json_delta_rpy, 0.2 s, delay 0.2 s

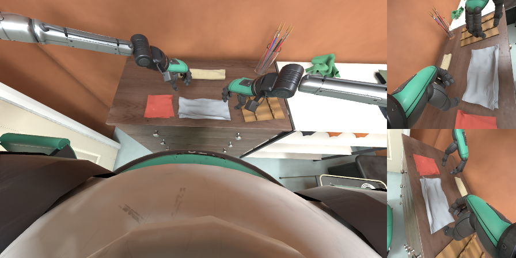R 385 -116 273, 0 -1 -100, 67 74 0, 38, tips 15 20 124, 21 73 125, 4 73 125, -13 74 122, -28 75 109. L 455 99 272, -1 0 -100, -68 74 1, 38, tips 15 -21 124, 21 -73 125, 4 -73 126, -13 -74 122, -28 -76 109. Base. Head 6 66. Camera 72 6 720, 38 4 -92, 10 -99 0

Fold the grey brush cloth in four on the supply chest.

{"right": {"position": {"x": -0.8, "y": 9.0, "z": -2.6}, "rotation": {"roll": -0.2, "pitch": 0.1, "yaw": 4.4}, "grip": 0.40}, "left": {"position": {"x": 3.3, "y": -10.6, "z": -3.1}, "rotation": {"roll": -0.1, "pitch": 0.0, "yaw": -3.7}}}
